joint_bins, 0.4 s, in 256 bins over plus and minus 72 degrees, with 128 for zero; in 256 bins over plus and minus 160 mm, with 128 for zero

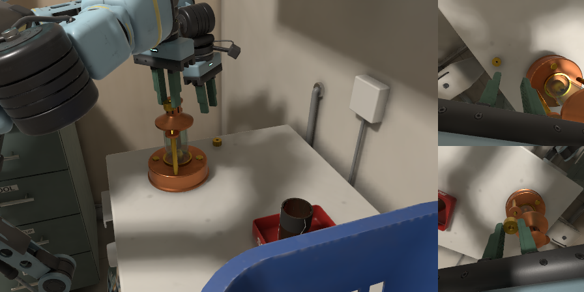R joints 132 13 -86 87 -77 97 -161, 490 -7 235, 3 0 -100, -83 55 -3, 23. L joints 123 35 -93 91 -88 84 25, 573 166 139, 12 -6 -99, -51 -86 -1, 34. Torso joints 416. Base. Camera 553 -681 537, 5 85 -52, 100 -6 -1

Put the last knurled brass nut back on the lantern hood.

127 123 128 120 130 130 125 31 118 122 121 107 129 126 107 79 129 128 128 128
